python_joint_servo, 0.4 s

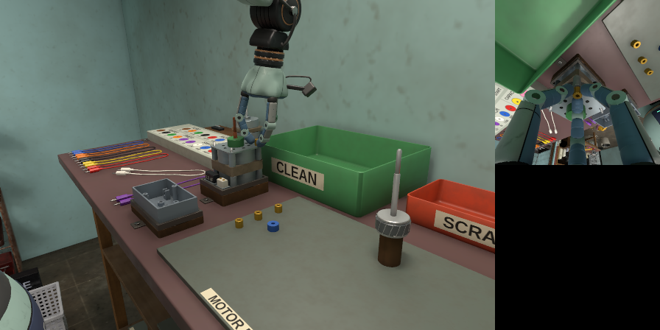R joints -11 37 81 7 61 170, 529 143 123, -13 11 -99, -95 -30 9, 12, tips 0 -15 147, 12 7 147, -11 6 147. Torso joints 288. Base. Camera 93 -427 300, 55 77 -31, 80 -59 -5
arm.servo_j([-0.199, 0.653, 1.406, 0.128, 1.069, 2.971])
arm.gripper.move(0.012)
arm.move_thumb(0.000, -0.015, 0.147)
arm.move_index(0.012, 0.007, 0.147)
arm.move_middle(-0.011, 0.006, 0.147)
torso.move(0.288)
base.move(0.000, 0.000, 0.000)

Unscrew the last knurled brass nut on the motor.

arm.servo_j([-0.200, 0.656, 1.402, 0.124, 1.073, 2.502])
arm.gripper.move(0.000)
arm.move_thumb(0.000, -0.007, 0.144)
arm.move_index(0.001, 0.001, 0.141)
arm.move_middle(-0.003, 0.001, 0.141)
